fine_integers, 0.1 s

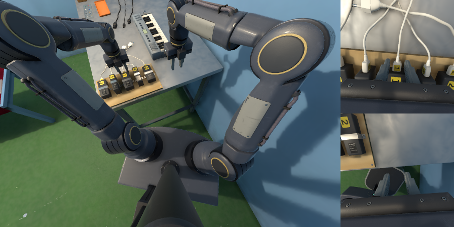R 449 59 132, 0 0 -100, 57 -82 0, 34. L 442 370 34, 0 0 -100, 57 -82 0, 32. Camera 28 12 571, 35 7 -93, 19 -98 0
44895,5928,13244,-29988,-9296,24,3377,44159,37046,3447,29972,9374,-3,3178

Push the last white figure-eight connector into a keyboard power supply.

44852,5909,13265,-29987,-9300,17,3377,44261,37078,4293,29975,9377,4,3178
